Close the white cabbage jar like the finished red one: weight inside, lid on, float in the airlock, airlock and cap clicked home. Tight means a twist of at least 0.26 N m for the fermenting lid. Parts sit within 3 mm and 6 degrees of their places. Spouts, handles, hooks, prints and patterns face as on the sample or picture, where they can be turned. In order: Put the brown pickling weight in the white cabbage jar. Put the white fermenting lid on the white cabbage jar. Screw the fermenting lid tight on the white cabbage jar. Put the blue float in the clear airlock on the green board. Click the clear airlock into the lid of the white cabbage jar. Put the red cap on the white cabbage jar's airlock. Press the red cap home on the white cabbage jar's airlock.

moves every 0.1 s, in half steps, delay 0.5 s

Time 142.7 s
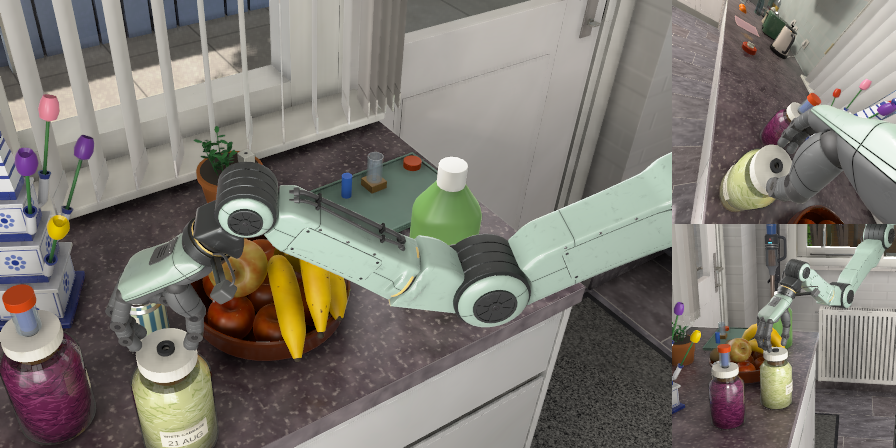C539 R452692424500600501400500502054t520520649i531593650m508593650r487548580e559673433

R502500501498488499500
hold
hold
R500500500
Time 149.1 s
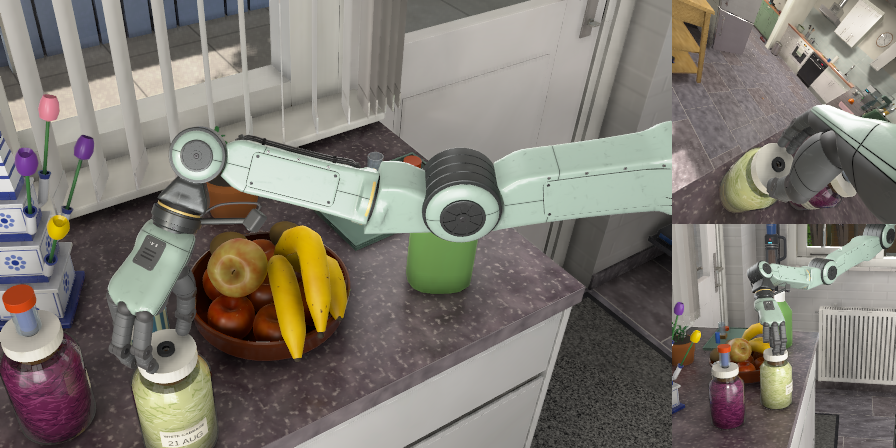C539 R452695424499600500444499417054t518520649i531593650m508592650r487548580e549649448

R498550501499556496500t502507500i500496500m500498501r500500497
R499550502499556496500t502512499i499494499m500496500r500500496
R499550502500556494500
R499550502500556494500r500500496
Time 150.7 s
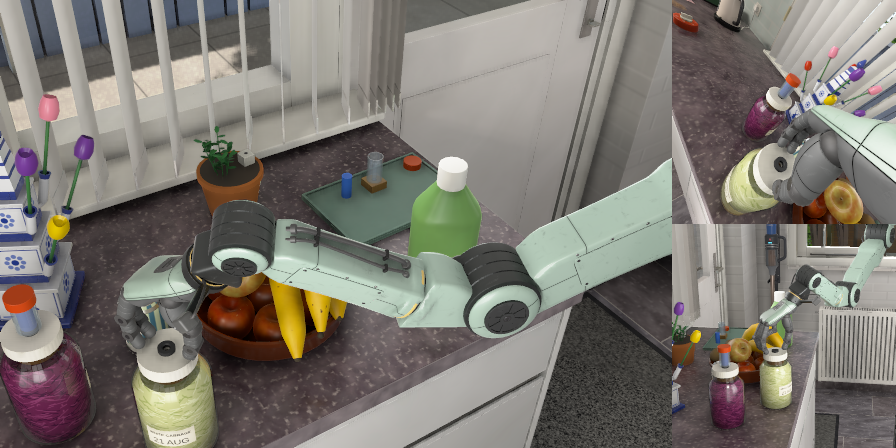C539 R452695424497600501413497549052t511521647i531592650m508592648r487550569e560671427

R500540500497526495500t509498501i500502500r500499506
R500526500t509497502m499503502r500499506
R498510499t510497502
R500496500t509497502m499503503
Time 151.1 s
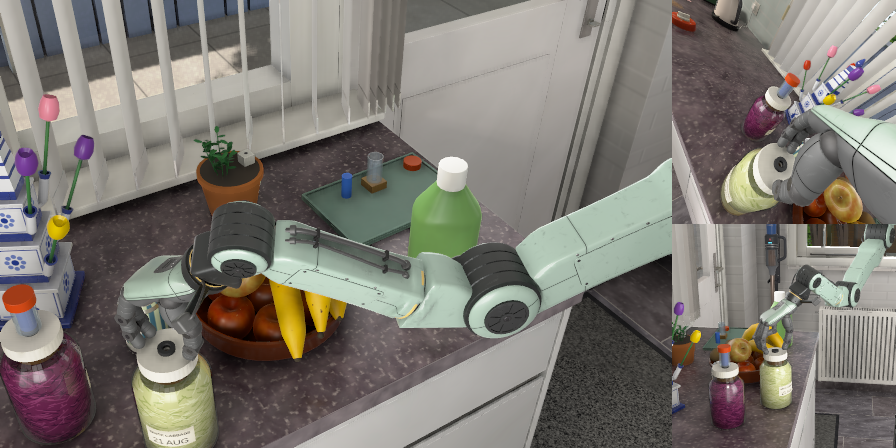C539 R452695424497600501413497550052t511521647i531592650m509591648r487550572e559671427

R500486500499502498500t508497501m499504503
R500480500t504498500m499504502
R502480501t499500500m500501500
R504490501t497501500m500499499
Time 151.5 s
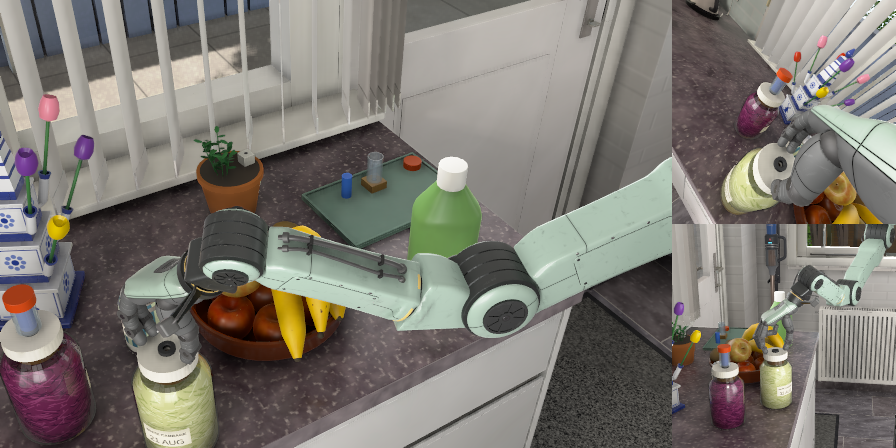C539 R452695424498600501420498560053t514520648i531593650m509592648r487548579e559669425

R502496501t496501500m501498499
hold
R498500499
hold
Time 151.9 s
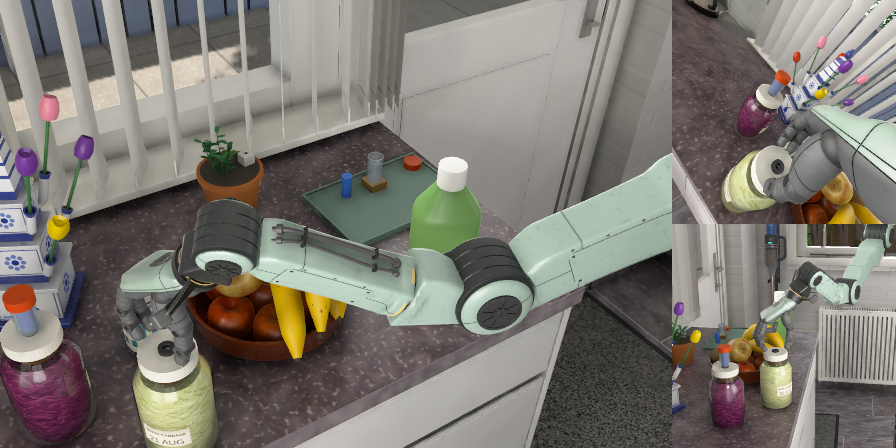C539 R452692424500600500420500561059t523517649i531594650m507596651r487548580e557667425

hold
R502500501m500499500
R503492505t500504500i500496501m500496500
R502484515500498500500t500507500i500493501m500492500
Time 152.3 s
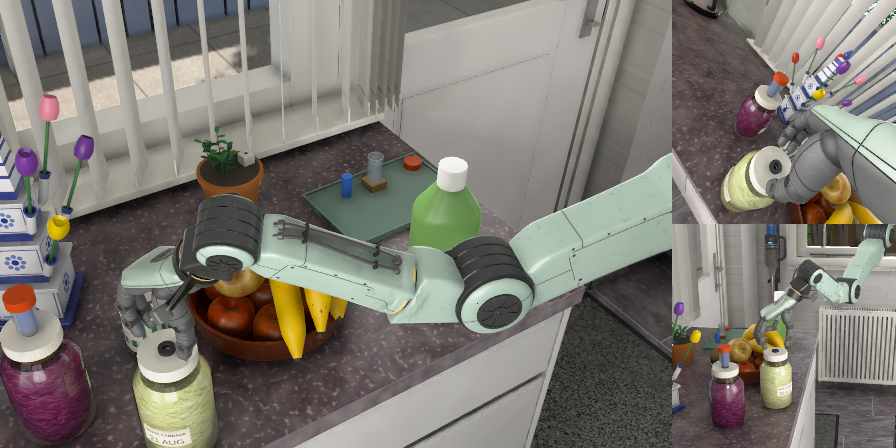C539 R452691424500600500421500561057t519518649i531594650m508594650r487548580e557666425

R505482538500494500500t500510500i500490500m500490500
R510486565500490500500t500511500m500494500
R514492588500486500500t500504500i500493500m500494500
R515498603500482500500t500504500
R516502607500482500500t500503499i499497499m500497499
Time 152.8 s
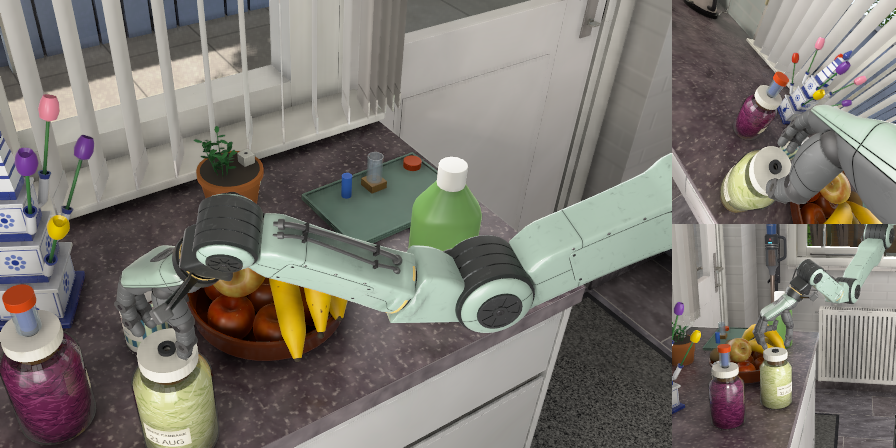C539 R452690424500600500421500561056t519518649i531593650m508593650r487548580e557666425

R516502607500482500500t501511497i499495498m500495498r500500497
R516502605500480500500t500502500i500499500m500499500r500500501
R518500606500480500500i500501501r500500501
R518498606500480500500
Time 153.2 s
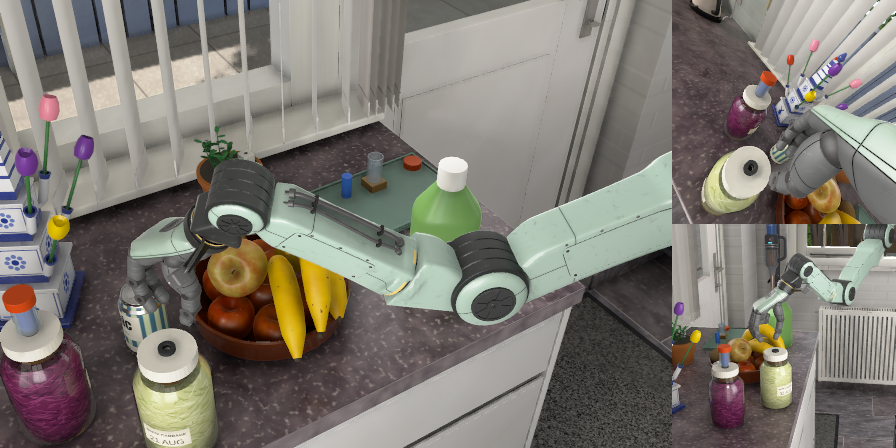C539 R454687437499600500416499555035t519529649i531583650m508584650r487548580e558670433

R516498605500480500500t500498500
R514498607500482500500
R514498607500482500500
R514500605500480500500
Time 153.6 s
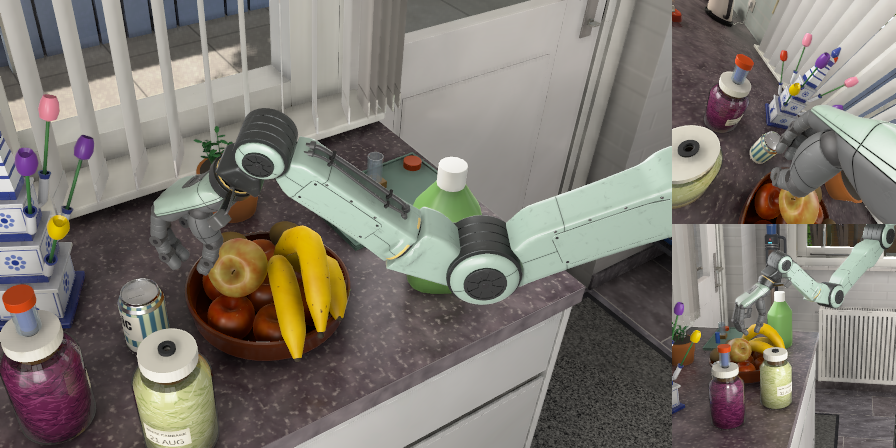C539 R457688461499600500409499541023t520536647i530578649m508578649r487548578e560675448

R514500605500480500500
R518500606500482500500
R522502605500484500500
R525504604500484500500
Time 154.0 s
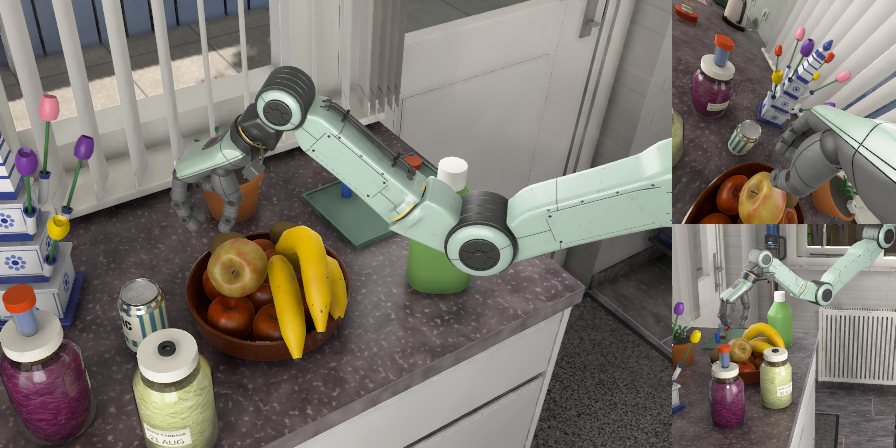C539 R461687484499600500404499527029t519532649i530580650m508580650r487548580e563675463

R529506603500484500500
R536508600499484502500
R541512597499484502500
R546518593500486500500
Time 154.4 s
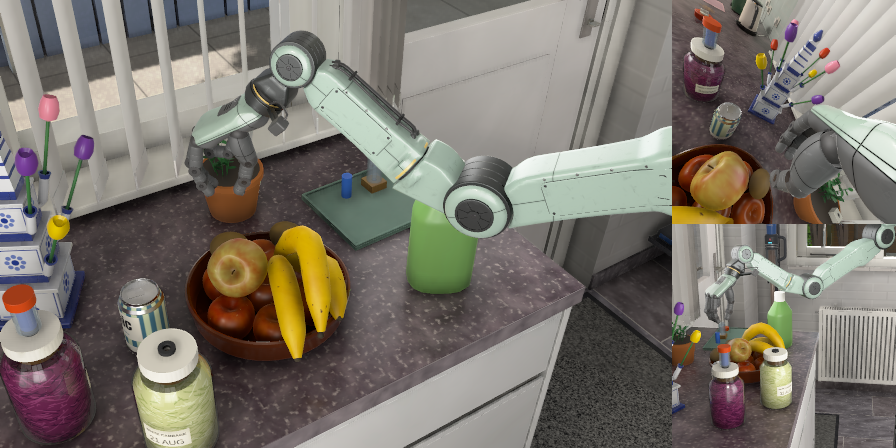C539 R464687508500600500401500512029t519532648i530580650m508580650r487548580e565670479

R553522590500488500500
R558528585500490500500
R562532580500492500500
R565538575500494500500
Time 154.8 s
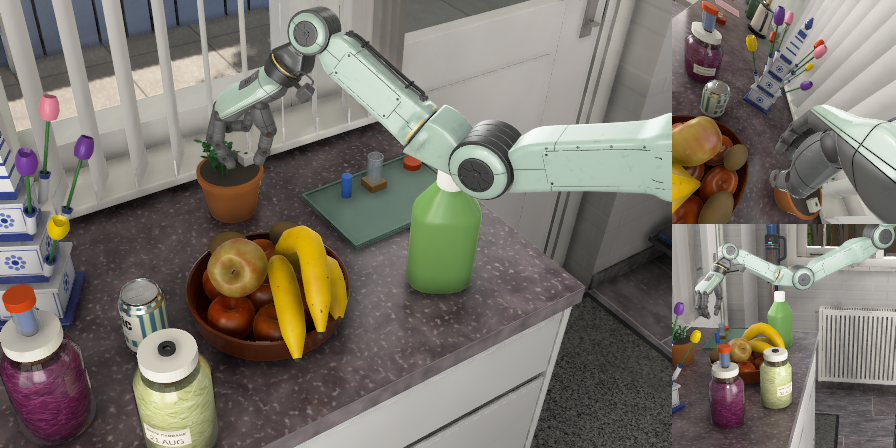C539 R471689530500600500400500499029t519532648i530580650m508580650r487548580e569663493

R569544569502496501500
R571550560
R573552554
R574556548500502500500
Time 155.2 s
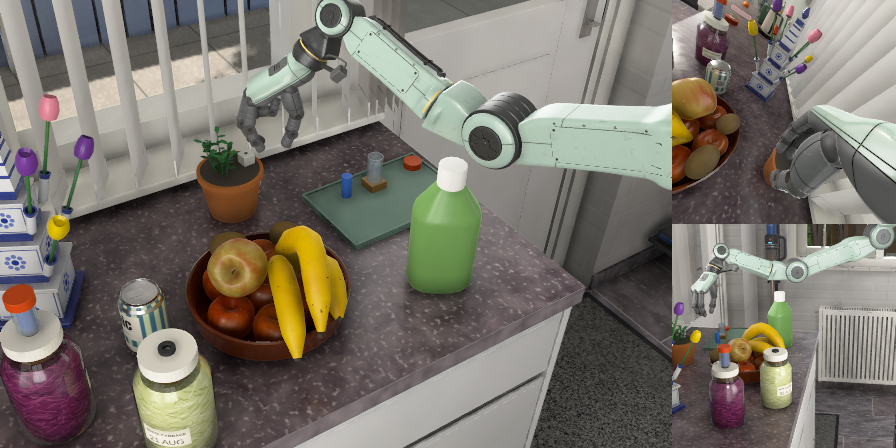C539 R482694551500600500401500489029t519532648i530580650m508580650r487548580e575658505

R574560542500504500500
R562560533
R546554522501502498500
R526540511
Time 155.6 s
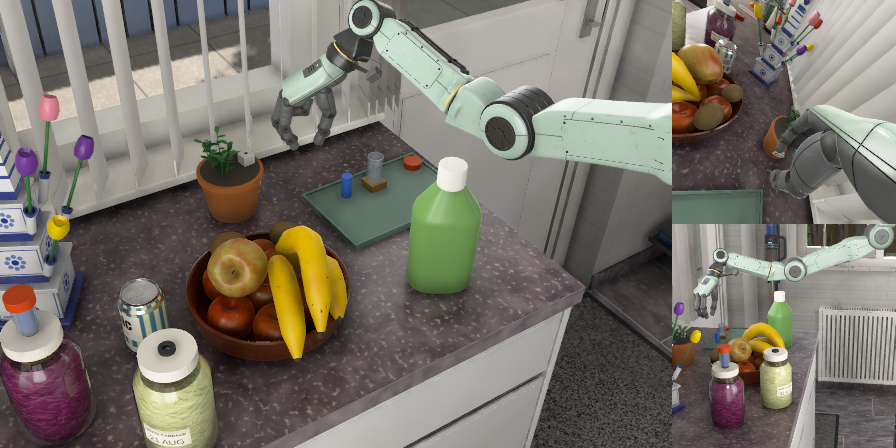C539 R497703566499600500401499486029t519532648i530580650m508580650r487548580e584661513

R511524505500502500500
R504512501
hold
R500502500
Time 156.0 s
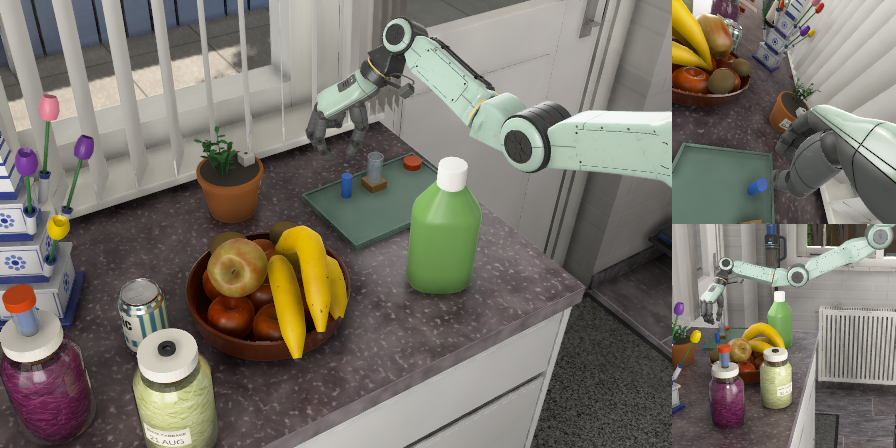C539 R513716575499600500401499487029t519532648i530580650m508580650r487548580e594669516

hold
hold
hold
hold
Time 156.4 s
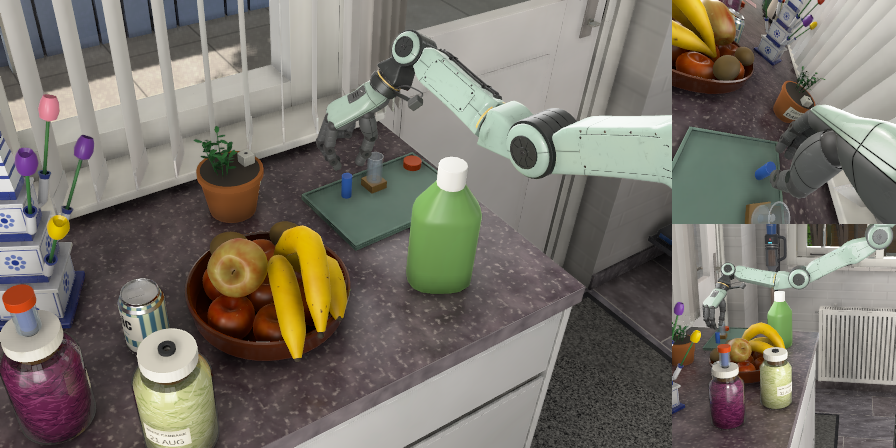C539 R516723577499600500401499489029t519532648i530580650m508580650r487548580e596672516

R500508500
R500518500
R501528498
R501532498
R500528500
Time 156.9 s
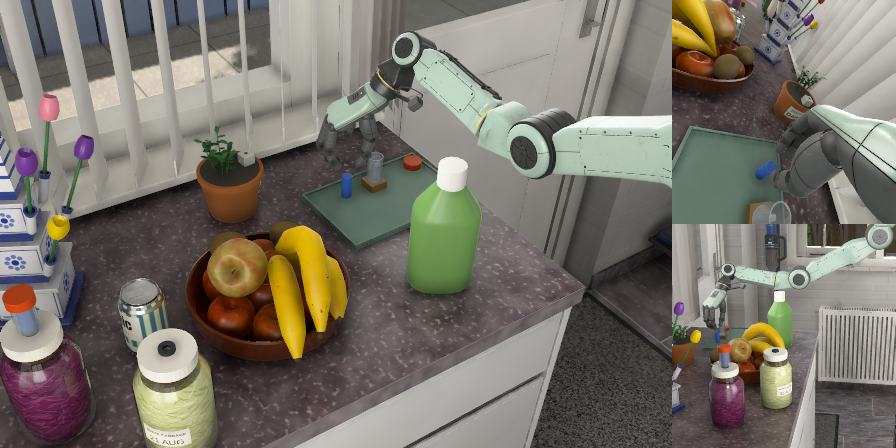C539 R516723577499600500401499489029t519532648i530580650m508580650r487548580e596672516

R500518500
R502510501
hold
hold
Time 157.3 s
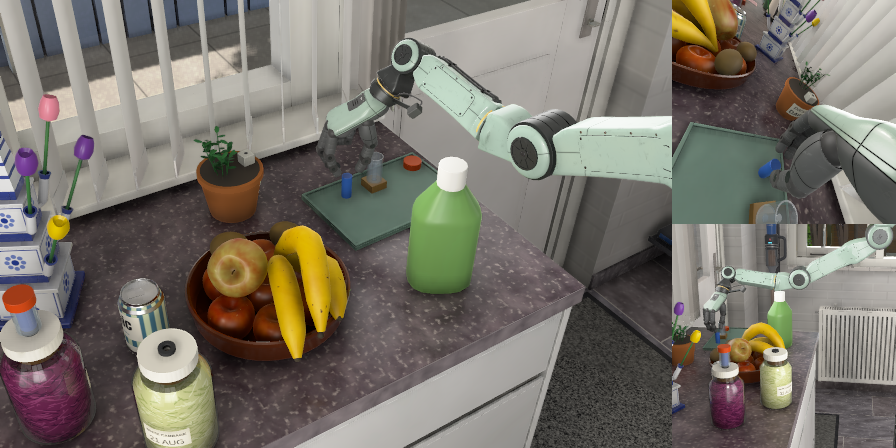C539 R516728577499600500401499489029t519532648i530580650m508580650r487548580e596672516

R500500500
hold
hold
Rt500501500i500497500m500498500
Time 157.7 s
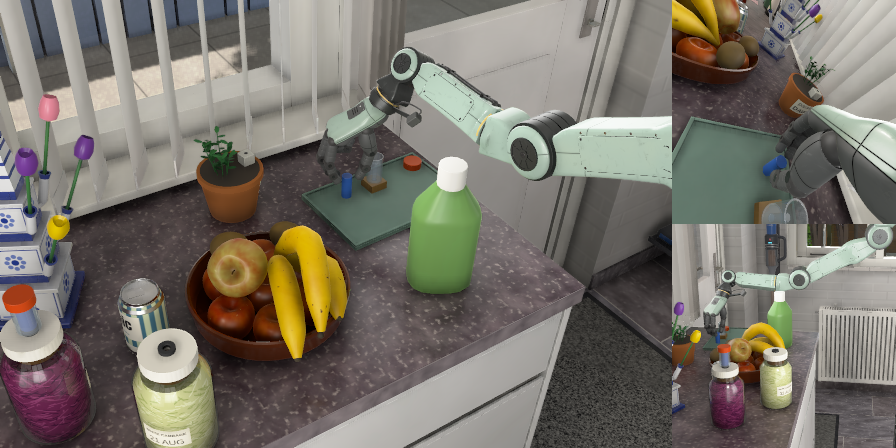C539 R517731577499600500401499489029t519532648i530580650m508580650r487548580e596672515

Rt500505500i500494500m500495500
Ri500494500m500495500
Rt500504500i500494500m500495500
Rt500504500i500494500m500495500
Ri500494500m500495500
Rt500499500i500498499m500495500
Rt500503499i500497499m500499499
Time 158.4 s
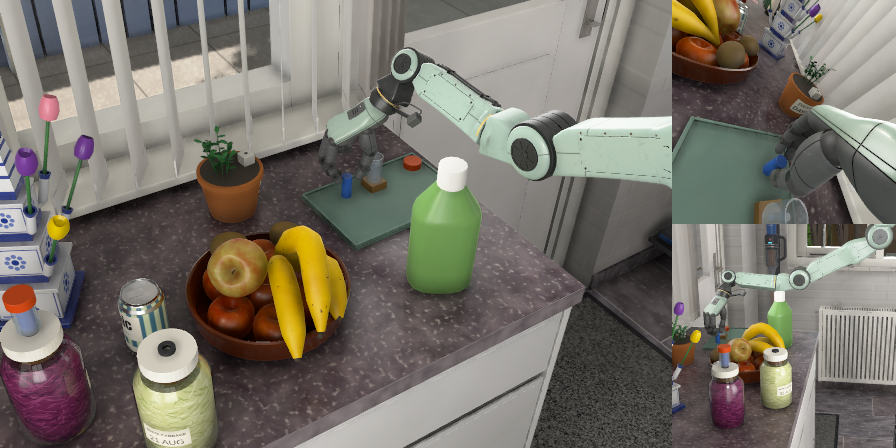C539 R517732577499600500401499489023t520534648i530576650m508577650r487548580e596673515

Rt501508497i499496498m500498498r500500497
Rt501514497i499495499m499497498r500500496
Ri499494498m499496498
R500498500m499495498r500500496
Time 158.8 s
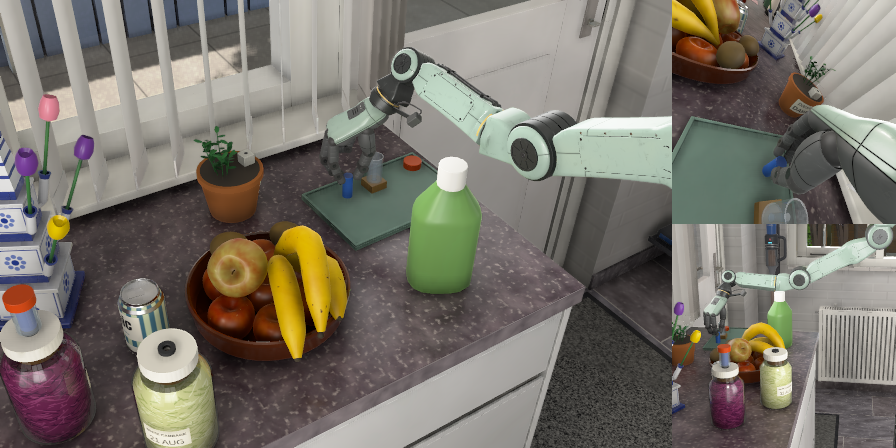C539 R517731577499600500401499489016t519536649i531571651m508572650r487548580e596673515

R500494500t501510497m500495498
R500488500r500500497
R500480500r500501497
R500462500
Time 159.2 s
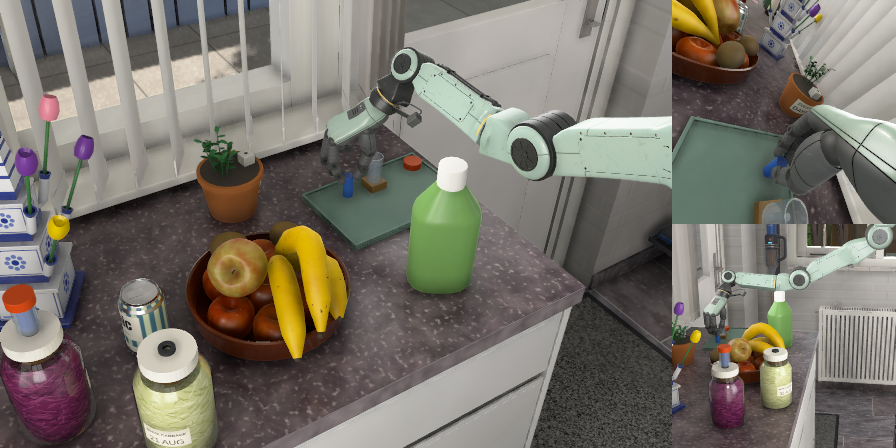C539 R517732577499600500401499489014t520538648i531571650m508572650r487548577e596673515

R502444501500502500500r500501497
R507428504
R518420509498502499500r500501497
R540428523498502499500
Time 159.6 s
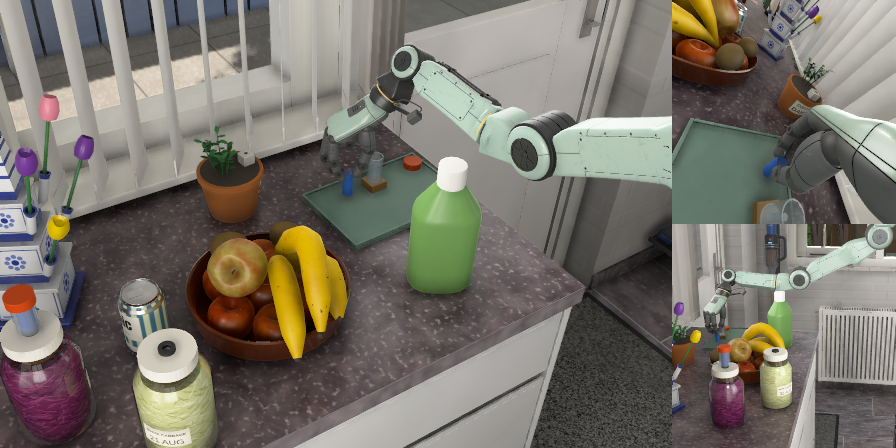C539 R517730577499600500401499489014t519538648i531570650m508571650r487548573e596673515

R559448534500502500500
R561472534500502500500r500502499
R549494527498502499500
R527508515
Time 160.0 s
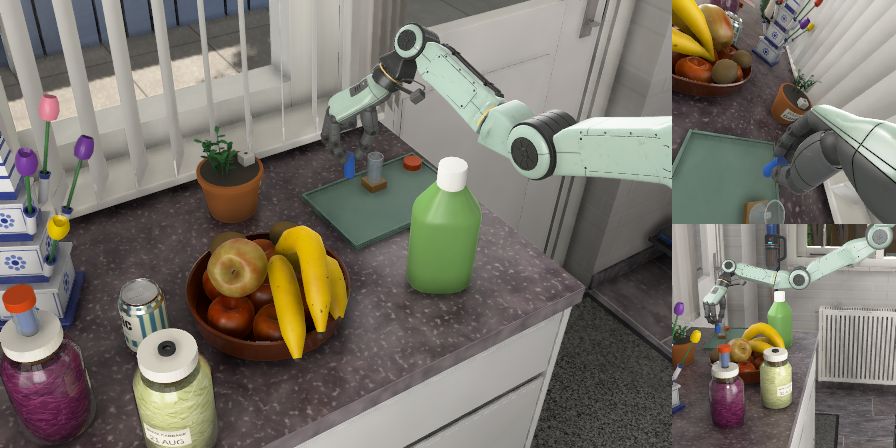C539 R518716578499600500401499490014t519538648i531570650m508571650r487550570e597672516

R509512506
R500510500
R498506499
hold
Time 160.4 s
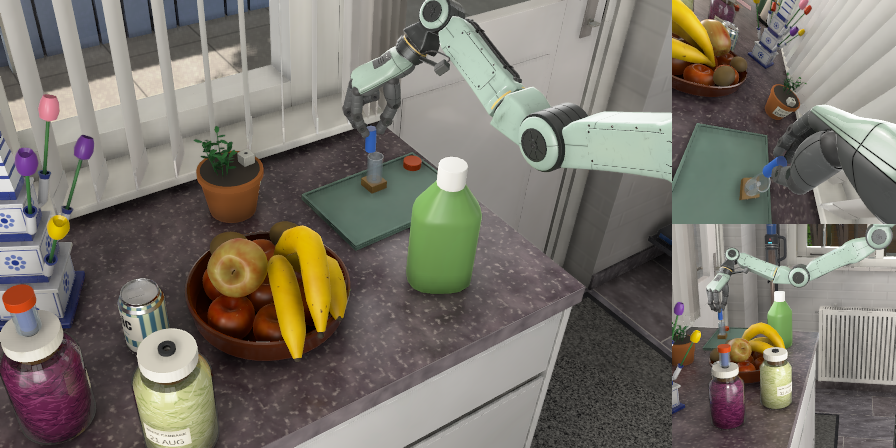C539 R529707584499600500400499492014t519538648i531570650m508571650r487551568e601671520

hold
hold
hold
hold
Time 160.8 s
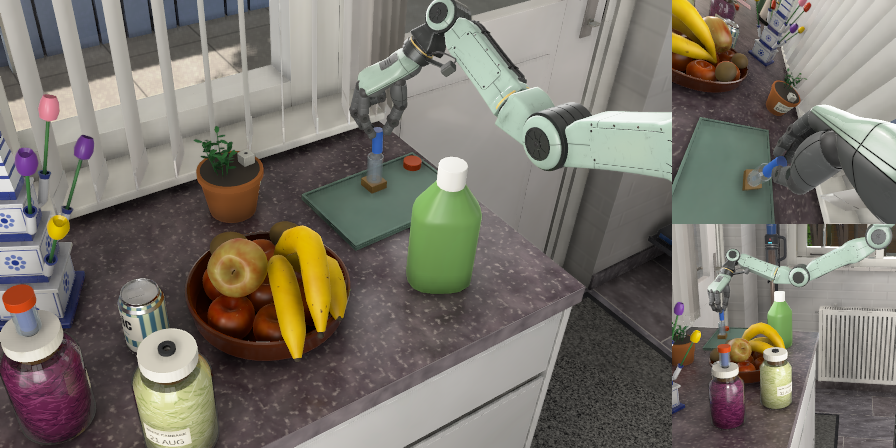C539 R532709586499600500400499492014t519538648i531570650m508571650r487552568e604671521

R498510499
R498520499
R498528499
R500532500
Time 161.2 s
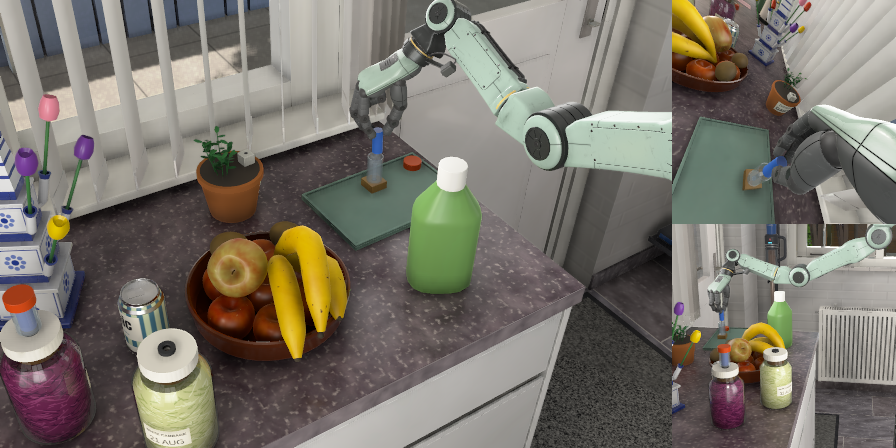C539 R532709586499600500400499492014t519538648i531570650m508571650r487552568e603671521

R500534500
R500534500
R500526500
R502518501
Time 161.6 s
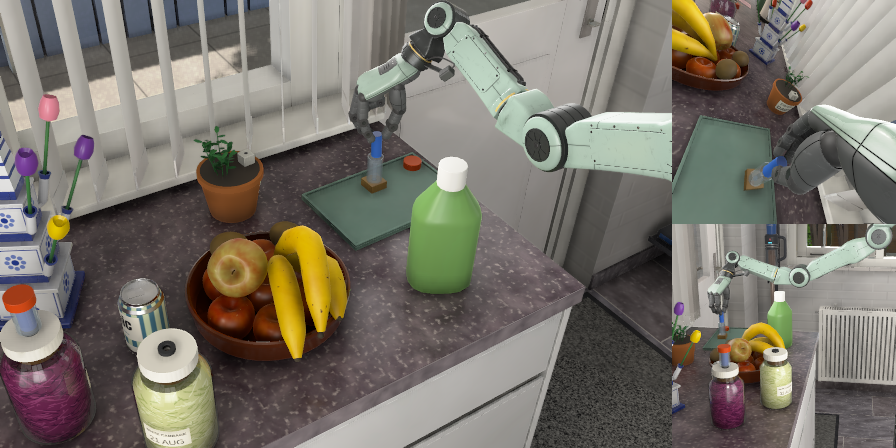C539 R531712586499600499400499492014t519538648i531570650m508571650r487552568e603672521

R500510500
R500506500
hold
hold
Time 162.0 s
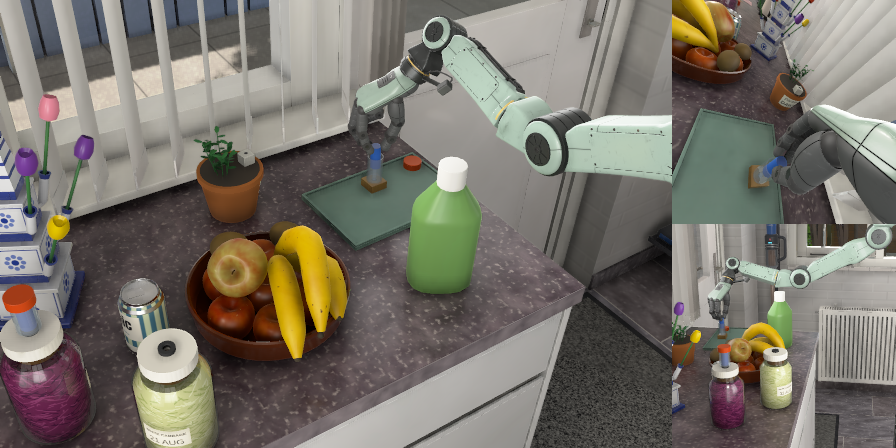C539 R531719586499600499400499492014t519538648i531570650m508571650r487552568e604673520

hold
Rt501505499i499497499m500498499
Rt501500500i500499500m500499500
Rt500499500i500501500m500501500
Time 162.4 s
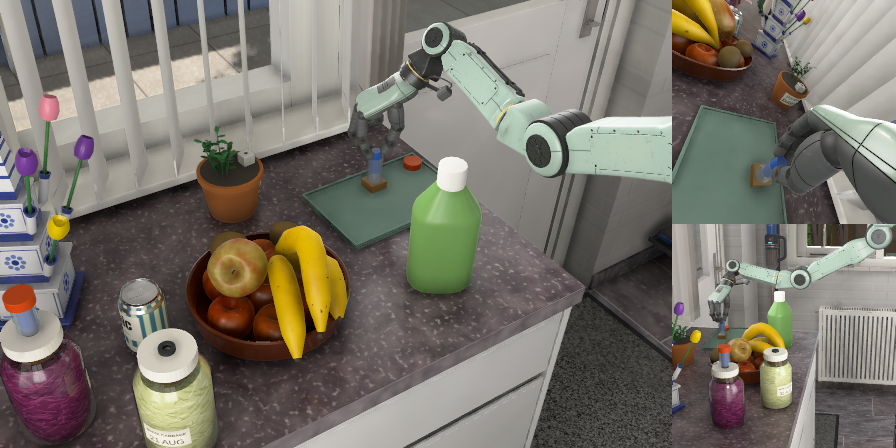C539 R531722586499600500400499492014t519538648i531570650m508571650r487552568e604674519

hold
Rt499500500i500501500m500502500
Rt500499500i500501500
Rt500495500i500506500m500506500r500500501
Rt500492500i500511500m500509500r500498505
Rt500490500i500513500m500511500r500499506
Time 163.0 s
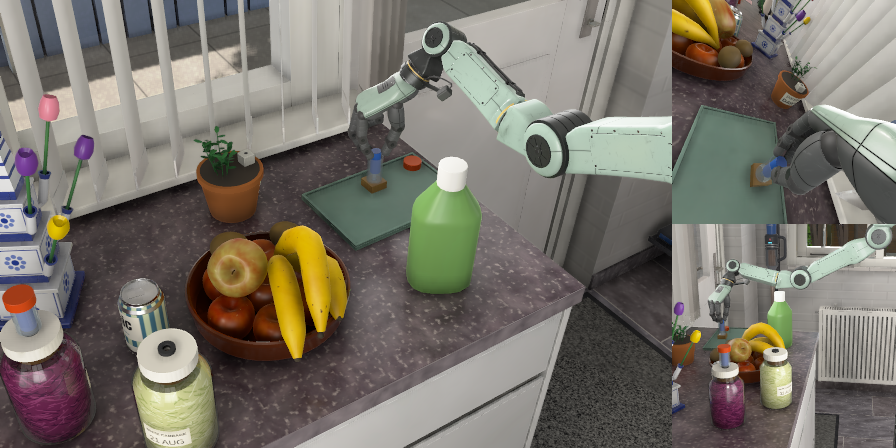C539 R531721586499600500400499492016t520536649i531571650m508572650r487552568e604674519

Rt500491500i500511500m500509500r500499506
Rt500495500r500499506
Rt500499500m500503500r500498505
Rr500498504
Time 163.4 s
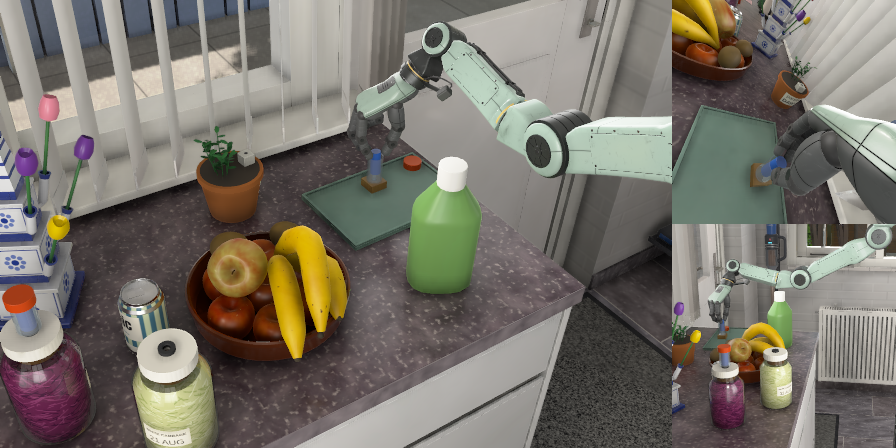C539 R531721586499600500400499492020t519535649i531573650m508575650r487552568e604674519

hold
Rr500500502
Rr500500501
hold
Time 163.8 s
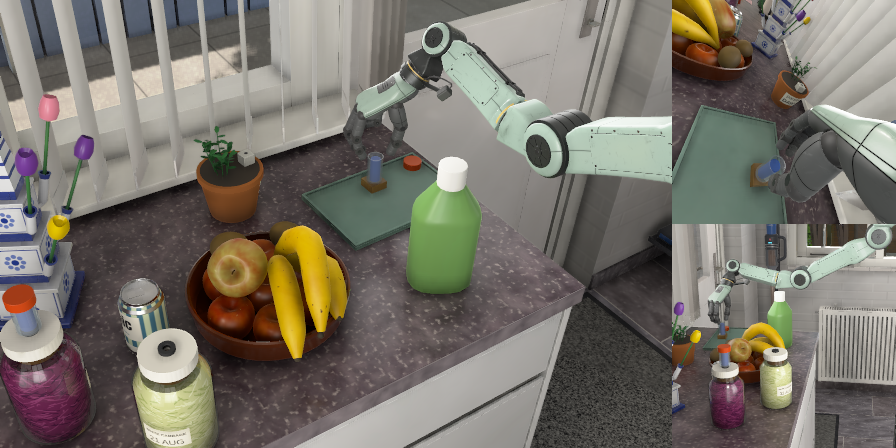C539 R531721586499600500400499492043t519524649i531587650m508586650r487550575e604674519

hold
R500506500
R502512501
R502520501
R500526500
R500524500
R501516498
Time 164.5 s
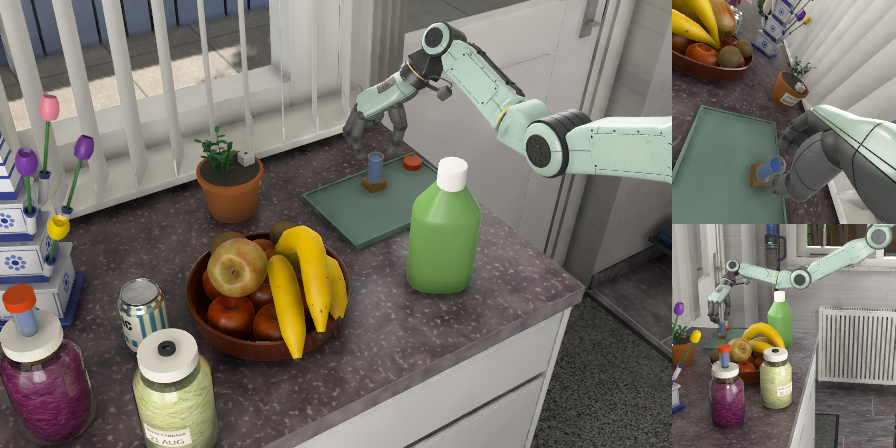C539 R531721586499600500400499492044t519525649i531588650m508588650r487549580e604674519

R500508500
R500502500
R500500500
hold
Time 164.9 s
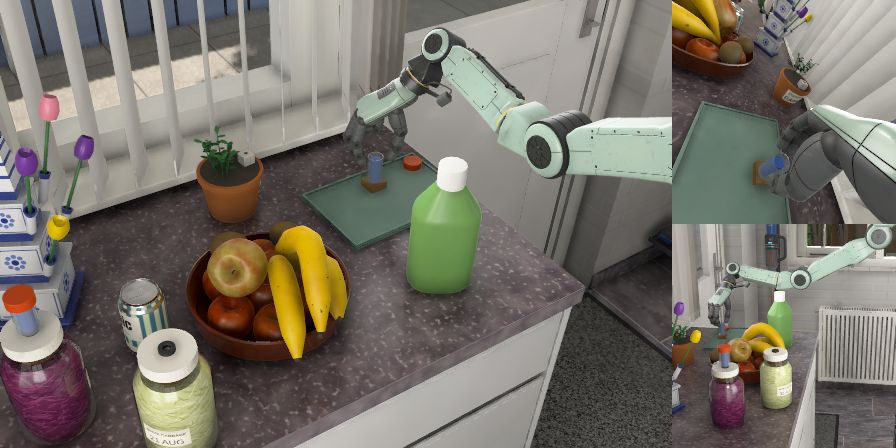C539 R531726586499600500400499492044t519525649i531588650m508588650r487549580e604674519

hold
hold
Rt500503500i499495500m500496500
Rt500505500i499493500m500495500
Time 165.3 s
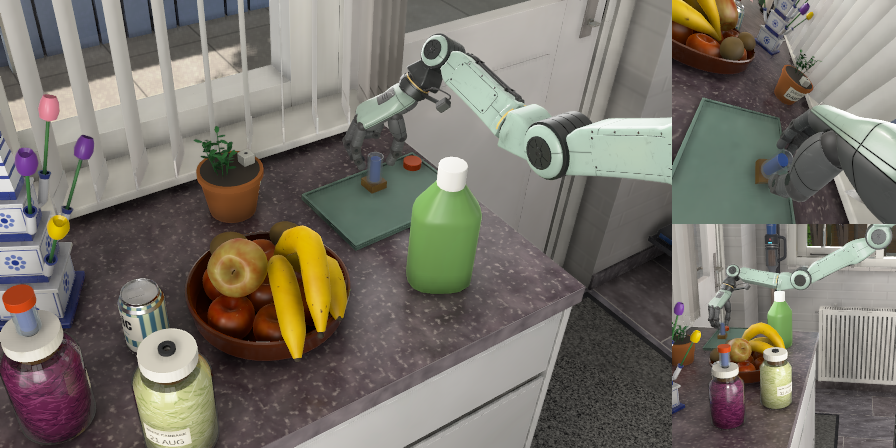C539 R531728586499600500400499492044t519525649i531588650m508588650r487549580e604675519

Rm500495500
Rt500504500i500493500m500495500
Rt500504500i500494500m500495500
Rt500504500i500493500m500495500
Rt500499500i500498499m500495500
Rt500501500i500497499m500499500
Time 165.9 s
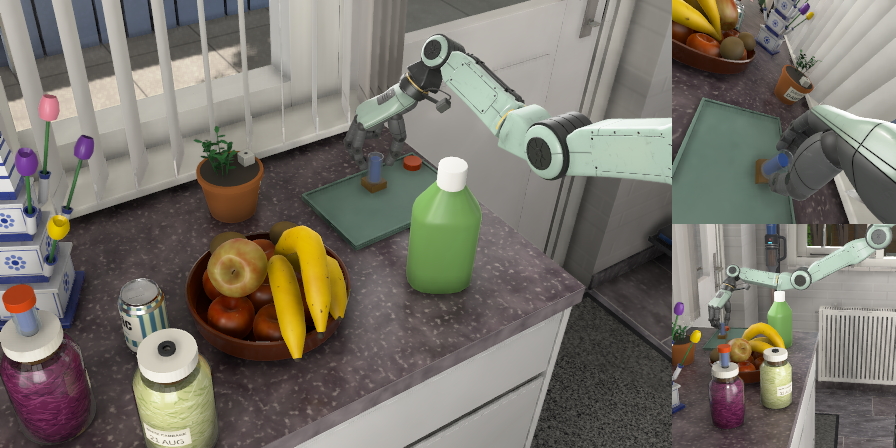C539 R531728586499600500400499492036t519528649i530583650m508584650r487549580e604675519

Rt501513497i499492498m500495498r500500498
Rt503526493i499488497m500491496r500500496
Rt504533489i498484495m499487494
Rr500500496
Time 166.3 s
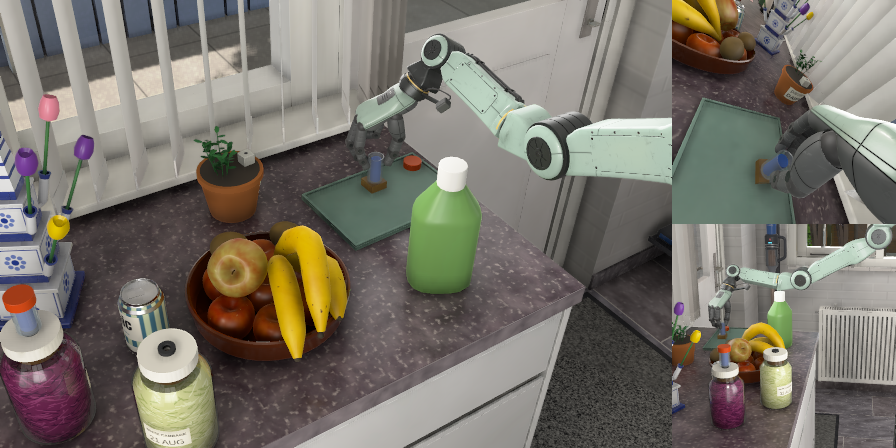C539 R531728586499600500400499492029t519531649i531578651m508579650r487549580e604675519

R500498500i497482494m499486494r500500497
R500496500r500500497
R500488500r500501497
R500480500
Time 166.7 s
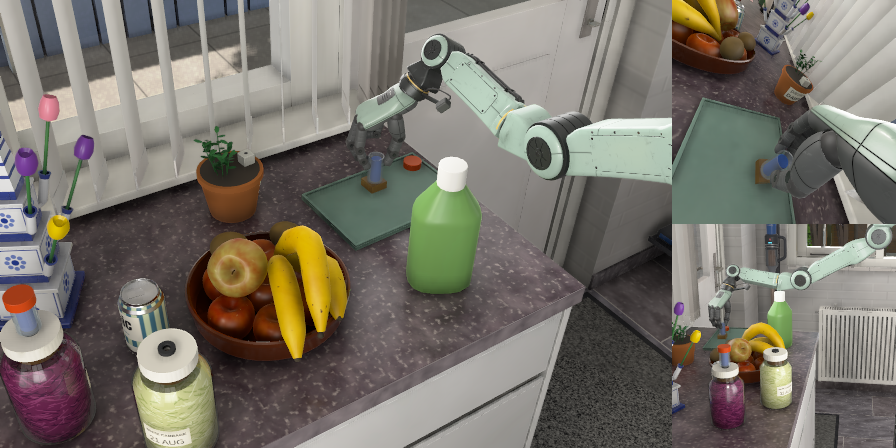C539 R531728586499600500400499492026t519532648i531576650m508577650r487549577e604675519

R500472500r500501497
R501462498
R489450493r500501497
R472442482501498498500
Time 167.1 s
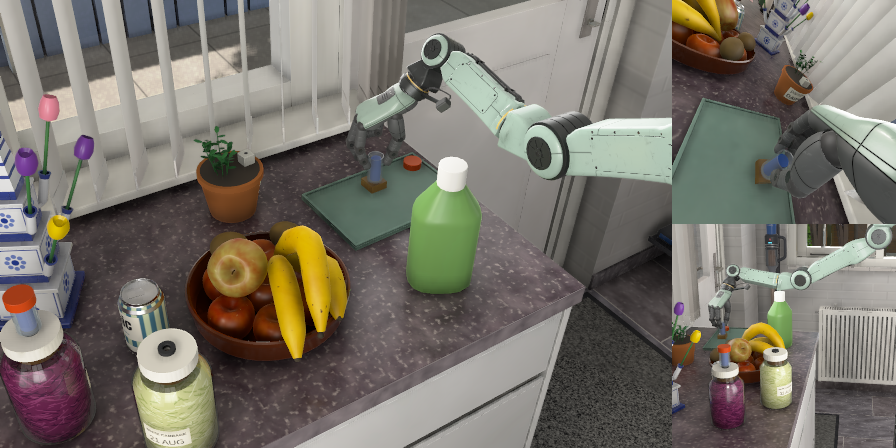C539 R531728586499600500400499492025t519533648i532576650m508577650r487549573e604675519

R452438469501496498500
R437438457500494500500r500501499
R427442448500494500500
R421446445500494500500
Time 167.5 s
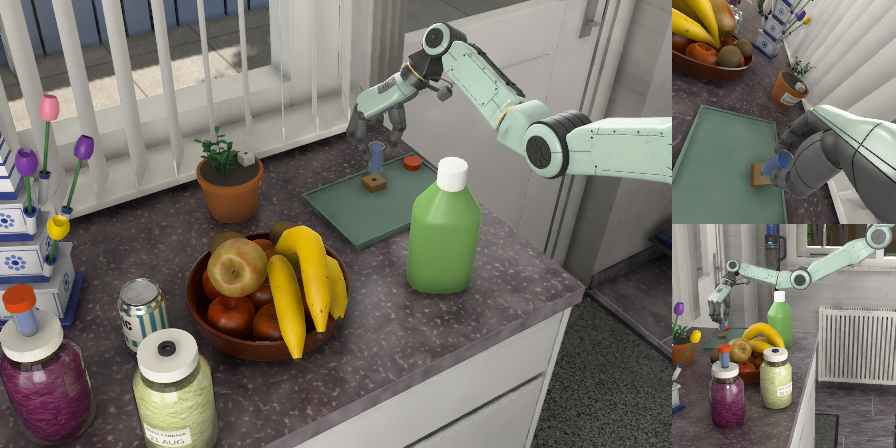C539 R531720586499600500400499492025t519533648i532576650m508577650r487550570e604674519

R422450441498494499500
R427454440498494499500
R427452438499494502500
R428452434
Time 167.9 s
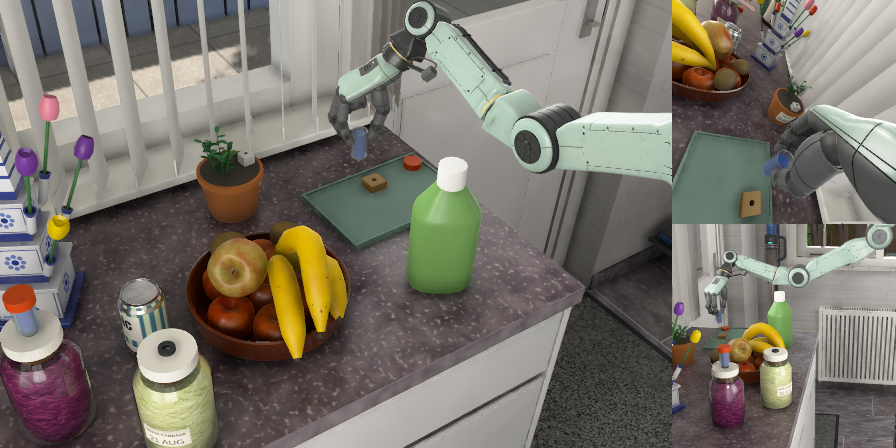C539 R520707578500600500401500489025t519533648i532576650m508577650r487551568e598671518

R432456429500498500500
R437460424500498500500
R441464418499498502500
R446470412
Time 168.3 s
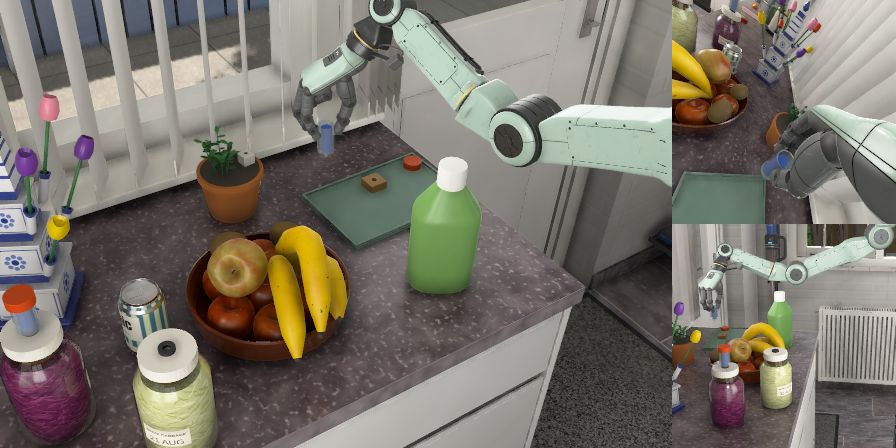C539 R503696565500600500401500484025t519533648i532576650m508577650r487551568e587664514

R454476407
R459480405500502500500
R462482401
R466486398500502500500
